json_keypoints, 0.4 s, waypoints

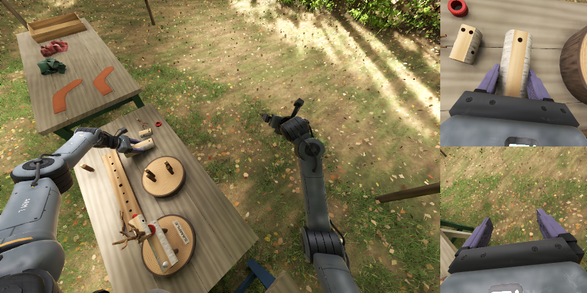R 732 -100 1029, 75 16 -64, 10 -99 -13, 94. L 512 609 784, 42 -41 -81, -70 -71 0, 58. Base. Head 17 60. Camera 224 19 1556, 48 14 -87, 29 -96 0
{"right": {"points": [641.6, -119.6, 1106.1, 725.9, -44.1, 1036.5, 737.7, -156.5, 1022.1]}, "left": {"points": [461.5, 657.9, 881.6, 484.3, 581.3, 784.0, 538.7, 636.6, 784.1]}, "base": [0.0, 0.0, 0.000], "head": [0.290, 1.046]}

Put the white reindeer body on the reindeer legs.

{"right": {"points": [641.7, -119.8, 1106.0, 726.0, -44.3, 1036.4, 737.8, -156.8, 1022.0]}, "left": {"points": [457.4, 621.9, 950.9, 484.0, 549.4, 853.0, 531.4, 597.6, 853.6]}, "base": [0.0, 0.2, 0.000]}
